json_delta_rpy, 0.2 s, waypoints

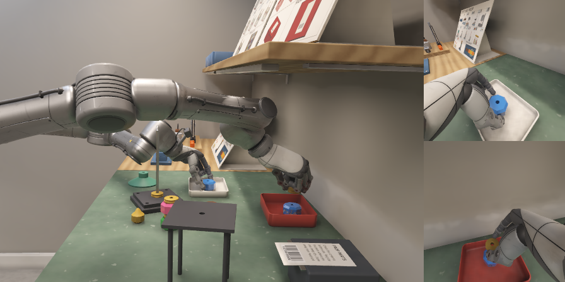R 897 -335 83, 42 33 -84, 62 -78 0, 17, tips 15 27 134, 17 74 135, 7 47 73, -11 45 64. L 765 -55 27, 40 -35 -85, -66 -75 0, 35, tips 13 -14 134, 16 -84 136, 6 -47 80, -11 -44 71. Base. Camera 352 -1077 360, 38 91 -18, 93 -38 3

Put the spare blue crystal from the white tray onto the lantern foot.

{"right": {"position": {"x": 0.0, "y": -0.2, "z": 0.0}, "grip": 0.02, "thumb": {"thumb_x": 0.4, "thumb_y": 4.9, "thumb_z": -0.9}, "index": {"index_x": 0.5, "index_y": -4.6, "index_z": -1.0}, "middle": {"middle_x": -0.1, "middle_y": 0.0, "middle_z": -0.1}, "ring": {"ring_x": 0.0, "ring_y": -0.5, "ring_z": 0.5}}, "left": {"position": {"x": 2.1, "y": -1.4, "z": -1.1}, "rotation": {"roll": -0.1, "pitch": -0.1, "yaw": 0.1}, "grip": 0.30, "thumb": {"thumb_x": 0.0, "thumb_y": -1.8, "thumb_z": 0.0}, "index": {"index_x": 0.0, "index_y": 5.1, "index_z": 0.0}, "middle": {"middle_x": -0.1, "middle_y": -0.1, "middle_z": 0.0}, "ring": {"ring_x": -0.4, "ring_y": 0.6, "ring_z": 0.5}}, "base": {"forward": 0.2, "left": 0.0, "turn_left": 0.0}}
